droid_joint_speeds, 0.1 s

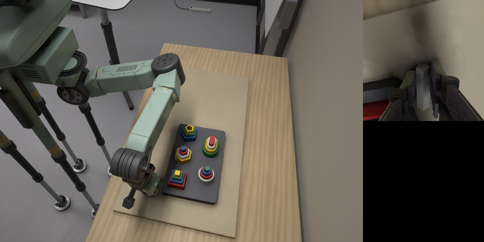R joints -8 106 83 105 74 104 8, 570 -299 36, 6 20 -98, -96 27 0, 18. Torso joints 587. Base. Camera 724 -618 820, -10 61 -79, 98 17 0

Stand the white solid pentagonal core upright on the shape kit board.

[0.00, 0.12, -0.13, -0.08, -0.13, 0.11, 0.04, 0.91, 0.000, 0.000, 0.000, 0.00]
